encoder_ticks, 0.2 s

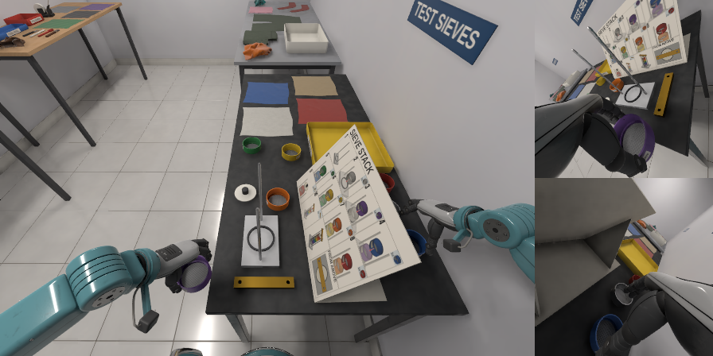R joints -3 51 -1 108 46 -57 7, 424 -397 901, -1 0 -100, 99 15 -1, 96, tips 15 -12 123, 21 106 124, 4 106 125. L joints -2 48 -31 135 25 -64 18, 313 176 903, 0 0 -100, -82 57 0, 73, tips 16 -3 124, 21 -91 126, 4 -91 126. Torso joints 393. Base. Head 0 48. Camera 120 0 1448, 67 0 -74, 0 -100 0
2010,2629,2034,3272,2573,1402,2127,96,15,-12,123,21,106,124,4,106,125,2030,2591,1698,3590,2337,1323,2254,73,16,-3,124,21,-91,126,4,-91,126,393,0,0,2048,2048,2595

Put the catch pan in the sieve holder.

2136,2595,1958,3162,2577,1406,2078,96,15,-12,123,21,106,124,4,106,125,2030,2592,1698,3590,2338,1324,2254,58,16,-23,123,21,-79,126,4,-85,125,393,0,0,2048,2048,2595
